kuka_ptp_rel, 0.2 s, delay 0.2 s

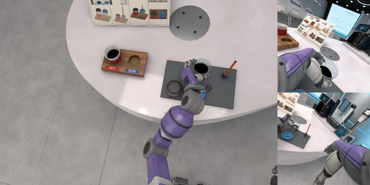R joints 155 47 -76 137 -81 105 -81, 355 -119 249, 0 0 -100, 99 -16 0, 96, tips 15 -12 123, 21 106 124, 4 106 125, -13 107 122. L joints 63 18 -19 108 0 -77 96, 667 160 83, 67 -48 -57, -58 -81 0, 65, tips 15 -6 124, 24 -87 125, 6 -85 125, -10 -40 66. Torso joints 385. Base. Camera 267 236 997, 24 18 -95, 24 -96 -12

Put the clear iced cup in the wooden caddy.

R: PTP_REL {A1 -0.09, A2 0.06, A3 -0.05, A4 0.11, A5 -0.07, A6 -0.06, A7 0.04}
L: PTP_REL {A1 1.69, A2 0.82, A3 -0.34, A4 0.53, A5 1.27, A6 -1.80, A7 0.23}
L: GRIP(47.0)
L: SET_thumb({thumb_x 0.0, thumb_y -1.1, thumb_z 0.1})
L: SET_index({index_x 0.0, index_y 1.7, index_z 0.0})
L: SET_middle({middle_x 0.0, middle_y 3.2, middle_z -0.3})
L: SET_ring({ring_x 0.0, ring_y -0.1, ring_z -2.7})
